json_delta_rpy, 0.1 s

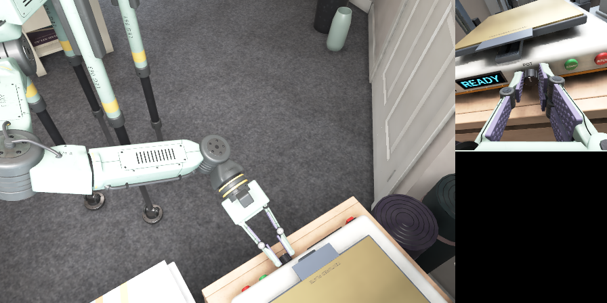R 474 705 819, 59 73 -33, 69 -68 -26, 21. Camera 746 661 1501, -58 -14 -80, -23 97 0

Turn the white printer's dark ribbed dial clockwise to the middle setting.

{"arm": {"position": {"x": 0.4, "y": -0.4, "z": -0.1}, "rotation": {"roll": -0.1, "pitch": 0.0, "yaw": 0.2}, "grip": 0.11}}
